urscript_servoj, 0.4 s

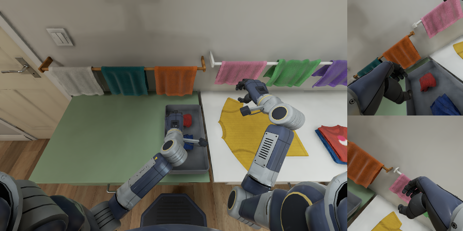R joints 21 13 5 111 33 -62 -29, 543 -293 1097, 53 8 -85, 84 7 53, 32, tips 15 24 124, 21 72 125, 4 72 125, -13 72 122, -28 74 109. L joints -31 3 -18 100 -47 -61 58, 460 -26 978, 43 -6 -90, -90 -2 -43, 40, tips 15 -21 124, 21 -75 125, 4 -77 125, -12 -77 122, -28 -78 109. Torso joints 708. Base. Head 0 55. Camera 105 -1 1559, 57 0 -82, 0 -100 0
servoj([0.3634, 0.2190, 0.0858, 1.9336, 0.5839, -1.0907, -0.5031]) # right
rq_move(169) # right
set_thumb([0.015, 0.024, 0.124]) # right
set_index([0.021, 0.072, 0.125]) # right
set_middle([0.004, 0.072, 0.125]) # right
set_ring([-0.013, 0.072, 0.122]) # right
set_little([-0.028, 0.074, 0.109]) # right
servoj([-0.5477, 0.0519, -0.3090, 1.7529, -0.8192, -1.0702, 1.0199]) # left
rq_move(149) # left
set_thumb([0.015, -0.021, 0.124]) # left
set_index([0.021, -0.075, 0.125]) # left
set_middle([0.004, -0.077, 0.125]) # left
set_ring([-0.012, -0.077, 0.122]) # left
set_little([-0.028, -0.078, 0.109]) # left
set_torso([0.708])
set_base([0.000, 0.000, 0.0000])
set_head([-0.0005, 0.9607])

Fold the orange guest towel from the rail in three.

servoj([0.2991, 0.2106, 0.0546, 1.9289, 0.5348, -1.0103, -0.4102]) # right
rq_move(181) # right
set_thumb([0.015, 0.026, 0.124]) # right
set_index([0.021, 0.070, 0.125]) # right
set_middle([0.004, 0.069, 0.125]) # right
set_ring([-0.013, 0.069, 0.122]) # right
set_little([-0.028, 0.071, 0.109]) # right
servoj([-0.4471, 0.0338, -0.2250, 1.8554, -0.6803, -0.9129, 0.8300]) # left
rq_move(193) # left
set_thumb([0.015, -0.025, 0.124]) # left
set_index([0.021, -0.068, 0.125]) # left
set_middle([0.004, -0.069, 0.125]) # left
set_ring([-0.012, -0.069, 0.122]) # left
set_little([-0.028, -0.072, 0.109]) # left
set_base([0.000, 0.000, -0.0001])
